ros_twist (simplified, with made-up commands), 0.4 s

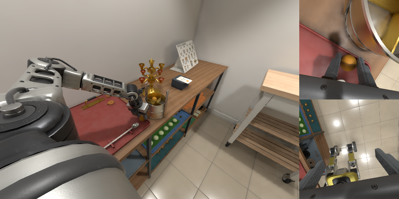R 370 -163 1253, 0 0 -100, 0 -100 0, 110. L 388 409 831, 26 0 -96, 31 -95 9, 34. Base. Head 45 38. Camera 101 61 1312, 56 56 -62, 71 -71 0

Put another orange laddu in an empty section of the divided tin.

right_twist: {linear: {x: 0.000, y: 0.000, z: 0.000}, angular: {x: 0.00, y: 0.00, z: 0.00}}
right_gripper: {position: 0.110}
left_twist: {linear: {x: 0.003, y: -0.004, z: 0.047}, angular: {x: 0.00, y: 0.00, z: -0.04}}
left_gripper: {position: 0.032}
cmd_vel: {linear: {x: 0.000, y: 0.000}, angular: {z: 0.000}}
head: {pan: 0.00, tilt: 0.00}
